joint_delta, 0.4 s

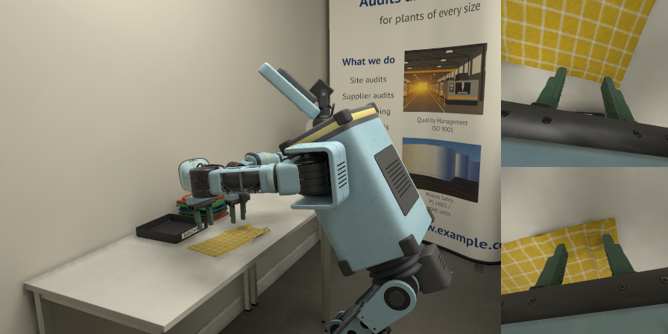R joints 106 25 -88 87 79 -86 74, 544 -109 48, 0 0 -100, -20 -98 0, 50. L joints 113 14 -92 67 93 -91 -137, 574 83 79, -15 0 -99, 15 99 -2, 50. Torso joints 393. Base. Camera -406 1386 616, 50 -85 -19, -87 -50 -4

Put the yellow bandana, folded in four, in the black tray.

R504514493607455496577500 L498493500495499501502500
